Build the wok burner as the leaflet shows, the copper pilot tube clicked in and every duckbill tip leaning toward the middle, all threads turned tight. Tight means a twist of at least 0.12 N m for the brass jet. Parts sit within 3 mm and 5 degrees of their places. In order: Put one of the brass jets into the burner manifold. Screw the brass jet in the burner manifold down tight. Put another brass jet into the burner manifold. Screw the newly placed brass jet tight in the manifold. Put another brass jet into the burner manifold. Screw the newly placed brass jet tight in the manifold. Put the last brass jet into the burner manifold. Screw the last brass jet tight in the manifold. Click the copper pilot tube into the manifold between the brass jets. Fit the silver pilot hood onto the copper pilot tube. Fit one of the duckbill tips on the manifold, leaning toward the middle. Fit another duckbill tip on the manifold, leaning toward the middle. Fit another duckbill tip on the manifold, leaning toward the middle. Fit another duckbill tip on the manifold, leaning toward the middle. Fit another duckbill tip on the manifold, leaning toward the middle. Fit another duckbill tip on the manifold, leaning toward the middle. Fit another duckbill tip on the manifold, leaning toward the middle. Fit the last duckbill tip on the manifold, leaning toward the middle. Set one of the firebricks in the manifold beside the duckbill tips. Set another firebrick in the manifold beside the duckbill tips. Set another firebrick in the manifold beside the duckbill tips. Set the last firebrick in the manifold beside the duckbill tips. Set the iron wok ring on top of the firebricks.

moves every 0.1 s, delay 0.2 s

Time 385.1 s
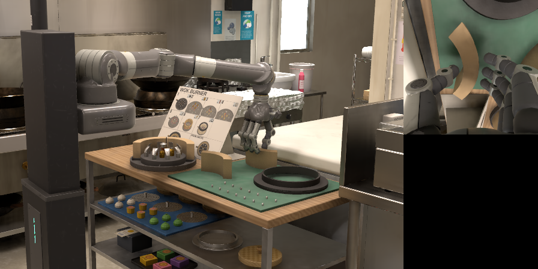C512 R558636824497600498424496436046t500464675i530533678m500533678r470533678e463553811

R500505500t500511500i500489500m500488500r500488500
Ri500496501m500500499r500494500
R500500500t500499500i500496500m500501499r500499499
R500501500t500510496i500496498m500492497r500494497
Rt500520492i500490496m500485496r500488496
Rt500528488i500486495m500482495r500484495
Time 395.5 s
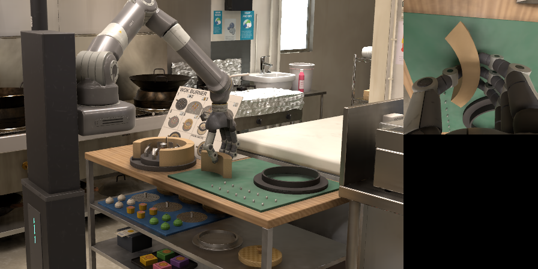C512 R520639801502600502576497564026t500475676i530521678m500524679r470521678e445503805

R476466506500472500500
R471472508500467500500
R471479508499466500500
R471484508499466501500
R470486508500466501500e489480482
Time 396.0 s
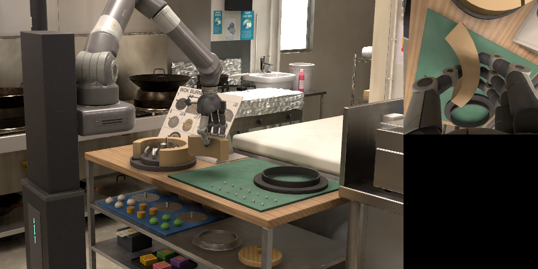C512 R509623804502600504541496591026t500475676i530521678m500524679r470521678e437487796

R470487508500465500500
R470487508499466500500
R471488508499466501500
R472488508500466501500
R472488507500466500500e491487483
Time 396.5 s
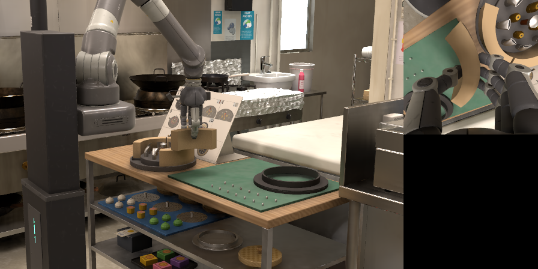C512 R492617809500600503477497597026t500475676i530521678m500524679r470521678e430476785

R471487508500466500500
R469488508499467500500
R471488508499467500500
R472488508500466501500
R471488508500466501500
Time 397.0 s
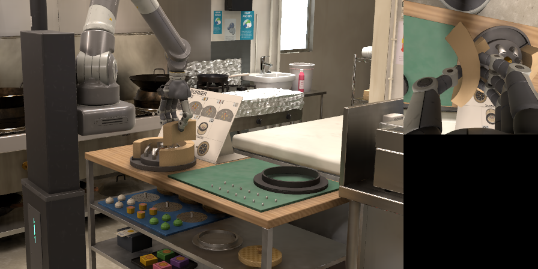C512 R476611813498600502422497563026t500475676i530521678m500524679r470521678e426468775

R471488508500467500500e492494486
R470488508500467500500e491494488
R470489508500466500500e494495489
R472490508500466500500e495496490
R471493508500467500500
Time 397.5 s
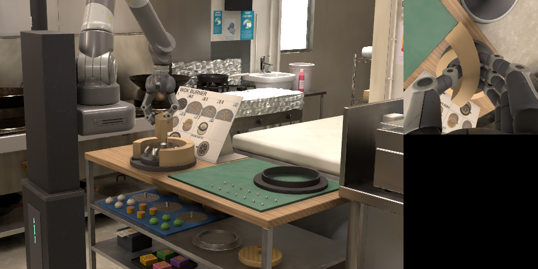C512 R460606818497600500400497502026t500475676i530521678m500524679r470521678e422463766

R471498508500467500500
R473510507500468500500
R477520506500472501500e505507515
R485524504500483501500e510509517
R494521501500494500500e511508514
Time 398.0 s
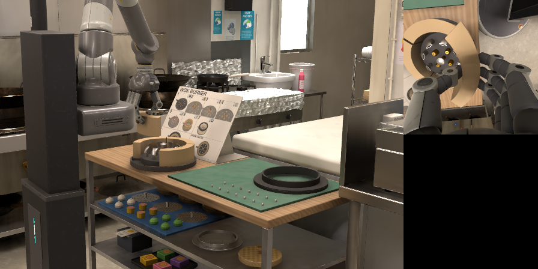C512 R445608822498600498418497442026t500475676i530521678m500524679r470521678e420462765

R499511499
hold
hold
R500497499501500500500
hold
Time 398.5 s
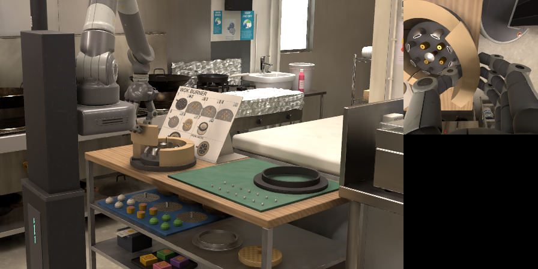C512 R442616823497600497425496434026t500475676i530521678m500524679r470521678e424466772

hold
R500510501
R501522502500500499500e511512518
R501529502e518516521
R502529501e519516520
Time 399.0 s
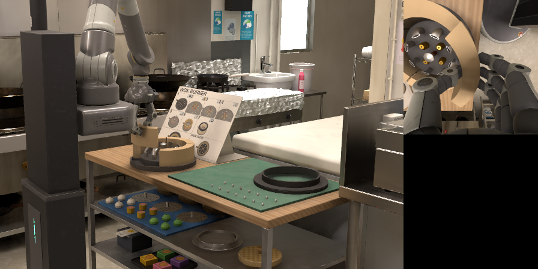C512 R442619823498600497425496434026t500475676i530521678m500524679r470521678e424467773

R501526500e517516518
R501521501
R501511501
R500502499
hold
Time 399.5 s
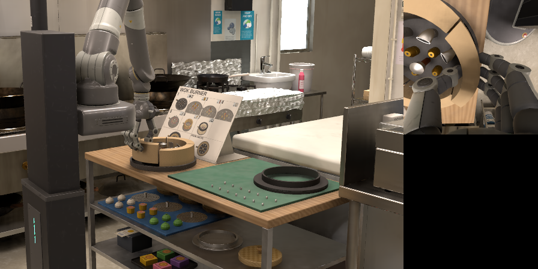C512 R443634824498600497425496434026t500475676i530521678m500524679r470521678e433476784

hold
hold
hold
R500499500
R500501500
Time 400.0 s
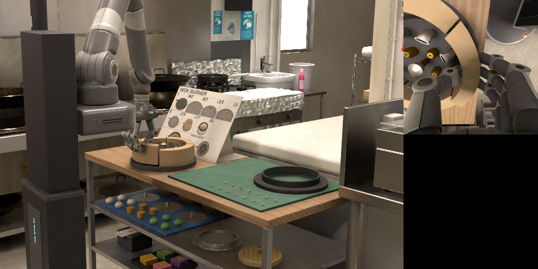C512 R443635824498600497425497434026t500475676i530521678m500524679r470521678e433476785

R500501500
R500500500500500500500
R499499499
R499499498
R499501499
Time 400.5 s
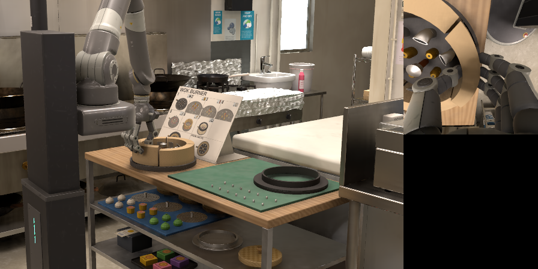C512 R443636824498600497425496434026t500475676i530521678m500524679r470521678e434477786

R500503500
R501504500
R501504500
hold
hold
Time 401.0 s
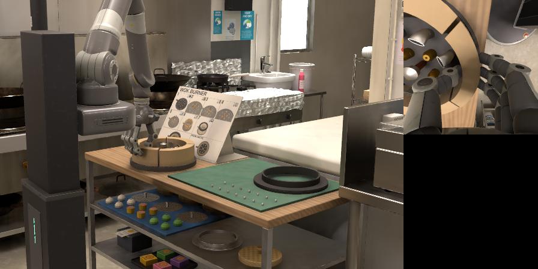C512 R443639824498600497425496434026t500475676i530521678m500524679r470521678e434479788

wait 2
R500500499t500521492i500489496m500487496r500488496
Rt500507498i500496499m500495499r500496499
Rt500499500i500501500m500501500r500501500
Rt500498500i500502500m500502500r500502500
R500500500t500497500i500503500m500503500r500503500
Rt500497500i500504500m500504500r500504500
Rt500493500i500507500m500505500r500508500
Rt500496500i500506500m500504499
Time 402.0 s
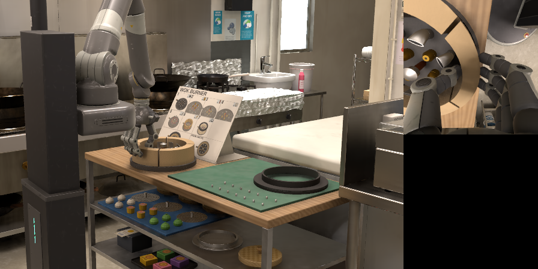C512 R442639824498600497425497434032t500471676i530524678m500527679r470524678e434479788

Ri500505500m500502499
hold
R500499500i500501500
R500497500
R501492499
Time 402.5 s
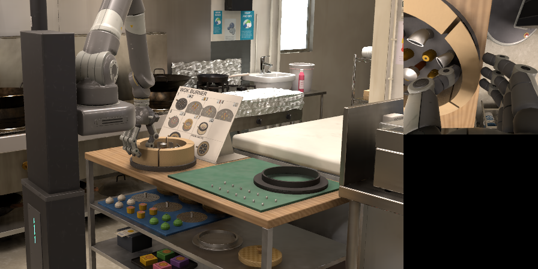C512 R442639824498600497425497434041t500467676i530531678m500531678r470531678e434479788

R503483498500501500500
R509474496500502500500
R527473490500506500500
R544479483500511500500
R554489479500513500500e520494483
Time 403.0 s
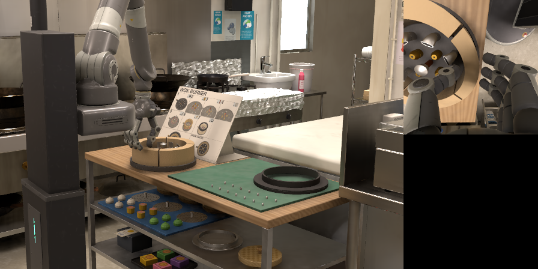C512 R446630822498600498423497436041t500467676i530531678m500531678r470531678e434474782

R557497478500514500500e522500489
R557501479500514500500
R557502478500514500500t500496500i500504500m500503500r500504500
R557502477500514499500t500488500i500512500m500512500r500512500
R557503478500514499500t500480500i500520500m500520500r500520500
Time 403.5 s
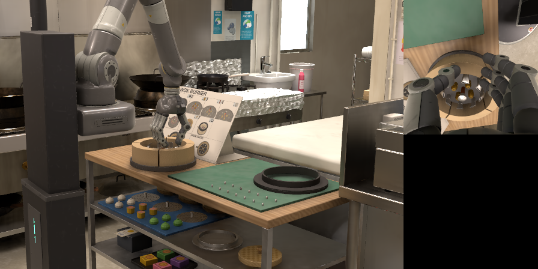C512 R476626811497600499409497458041t500467676i530531678m500531678r470531678e446472773

R557502478500514499500t500474500i500525500m500525500r500525500e525509496
R557503478500514499500t500472500i500527500m500527500r500527500e527510493
R557503478500514499500t500471499i500524499m500524499r500525499e535511483
R557503477500514499500t500483499i500517499m500517499r500517499e540513474
R558502477500514499500t500489499e538514473
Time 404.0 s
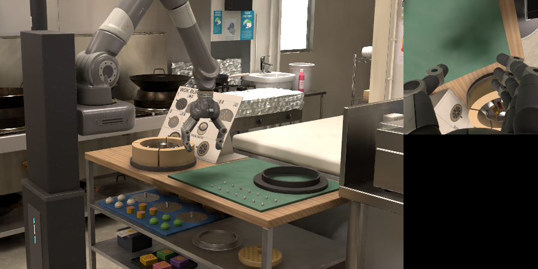C512 R507628799498600499401497483102t500437677i530563679m500563679r470563679e462476769

R557502478500514499500i500504500m500504500e532515481
R556502479500514499500e527517488
R556502479500514499500e524519492
R557503478500514499500e524522493
R557503478500514498500e524524493
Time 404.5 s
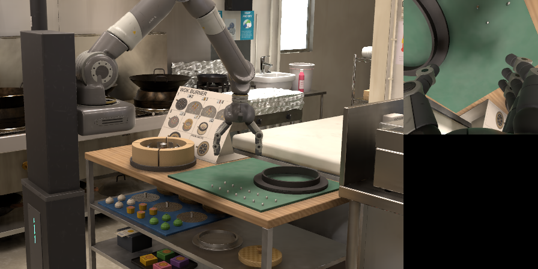C512 R538629787498600499401498510129t500423676i530576678m500576678r470575678e481485758

R557503478500514498500e524526493
R556504478501514499500e525529493
R555509479501513499500
R550514481500512498500
R534518486499508498500
